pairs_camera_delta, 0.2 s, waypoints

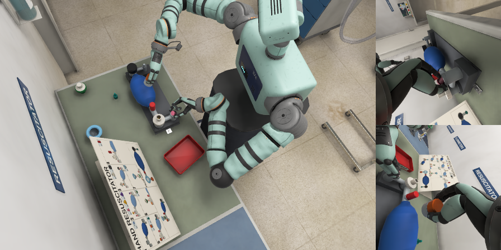R -152 -191 1113, -42 54 73, -7 78 -62, 28, tips 13 18 104, 20 59 105, 6 59 105. L -60 -51 1183, -75 62 24, 56 78 -28, 10, tips 12 -25 105, 13 -59 106, 5 -36 62. Base. Camera 1156, 8 -38 -92

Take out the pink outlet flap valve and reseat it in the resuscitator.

R: position x=+0 y=+0 z=+0 grip=-15 thumb thumb_x=+1 thumb_y=+17 thumb_z=-5 index index_x=-1 index_y=-9 index_z=-2 middle middle_x=+0 middle_y=-7 middle_z=-2 | L: position x=+0 y=+0 z=+0 grip=-10 thumb thumb_x=+1 thumb_y=-3 thumb_z=-1 index index_x=+1 index_y=+7 index_z=-1 middle middle_x=+0 middle_y=+0 middle_z=-3 | base forward=+0 left=+0 turn_left=+0.0
